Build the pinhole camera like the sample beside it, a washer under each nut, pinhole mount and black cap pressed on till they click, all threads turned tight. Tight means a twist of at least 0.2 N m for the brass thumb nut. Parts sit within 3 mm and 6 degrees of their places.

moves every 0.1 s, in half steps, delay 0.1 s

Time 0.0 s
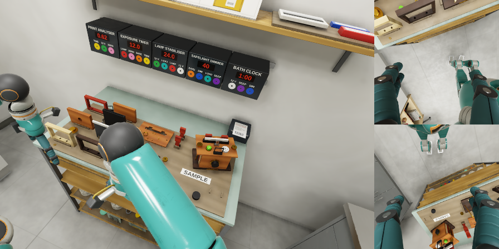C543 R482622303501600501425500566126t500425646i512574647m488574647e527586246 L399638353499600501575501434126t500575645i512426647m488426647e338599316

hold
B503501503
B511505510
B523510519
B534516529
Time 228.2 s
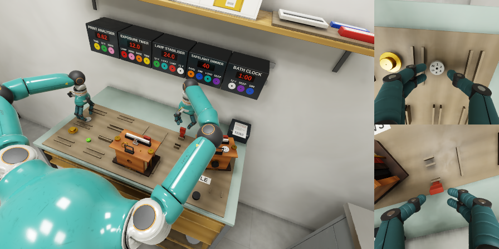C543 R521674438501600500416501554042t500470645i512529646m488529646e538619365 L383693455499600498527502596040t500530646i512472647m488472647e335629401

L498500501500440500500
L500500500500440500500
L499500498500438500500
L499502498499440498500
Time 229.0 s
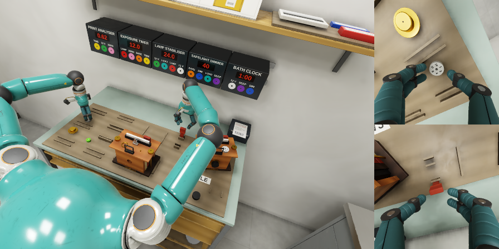C543 R521674438501600501416501554042t500470645i512529646m488529646e538619365 L383693455501600498441502581040t500530646i512472647m488472647e335629400

L500500500500440500500
L500500500500440500500
L500500500500440500500
L500502500500440500500
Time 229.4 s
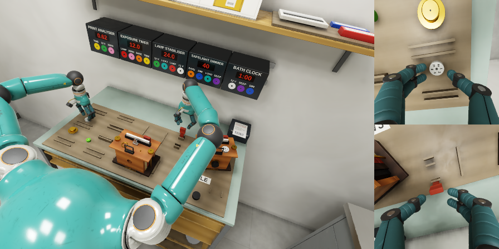C543 R521674438501600501416501554042t500470645i512529646m488529646e538619365 L383693455502600499412502547040t500530646i512472647m488472647e334628400

L500502500500440500500
L498500501500440500500
L498506501500448500500
L499518498500462500500
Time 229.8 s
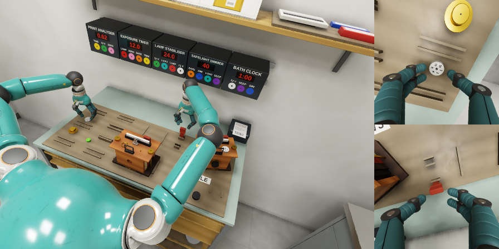C543 R521674438501600501416501554042t500470645i512529646m488529646e538619365 L383693456502600500400502504040t500530646i512472647m488472647e334628399

L499526498500476500500
L500526500
L500520500
hold
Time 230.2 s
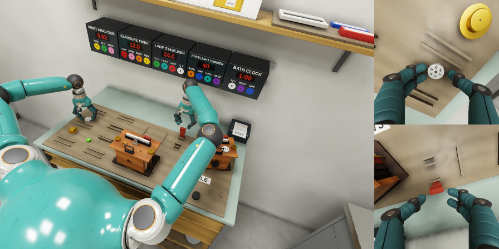C543 R521674438501600501416501554042t500470645i512529646m488529646e538619365 L383698455502600501401502485040t500530646i512472647m488472647e333630399

R500502500
hold
hold
L500504500
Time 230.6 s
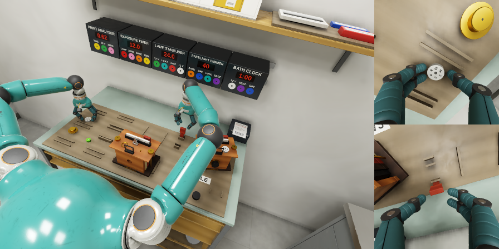C543 R521674438501600501416501554042t500470645i512529646m488529646e538619364 L383698455502600501401502485040t500529646i512472647m488472647e333630399

L500502500
L500500500
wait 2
Lt500494500i500505500m500505500
hold
Li500505500m500505500
R500500500 Lt500494500i500505500m500505500
